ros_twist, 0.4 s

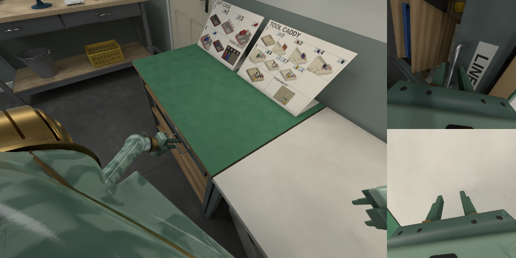R 485 -272 876, 28 -6 -96, -64 -75 -14, 40. L 407 380 687, 74 -27 -62, 58 -21 79, 30. Base. Head 38 52. Camera 132 46 1349, 48 38 -79, 62 -79 0

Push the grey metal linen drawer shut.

right_twist: {linear: {x: 0.000, y: 0.000, z: 0.000}, angular: {x: 0.00, y: 0.00, z: 0.00}}
right_gripper: {position: 0.040}
left_twist: {linear: {x: -0.055, y: 0.019, z: 0.046}, angular: {x: 0.01, y: 0.02, z: 0.00}}
left_gripper: {position: 0.037}
cmd_vel: {linear: {x: 0.000, y: 0.000}, angular: {z: 0.000}}
head: {pan: 0.00, tilt: 0.00}
